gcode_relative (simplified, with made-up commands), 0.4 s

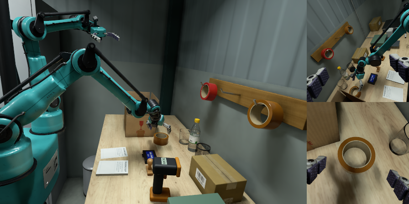R 686 194 104, 35 50 -79, 84 -55 2, 116. L 352 308 643, 57 -74 -36, -82 -54 -19, 116. Camera 412 -782 559, 21 95 -25, 98 -19 8

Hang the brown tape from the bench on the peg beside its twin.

T1 G91 G1 X1.2 Y1.8 Z-7.2
T2 G91 G1 X-0.4 Y-0.2 Z0.1
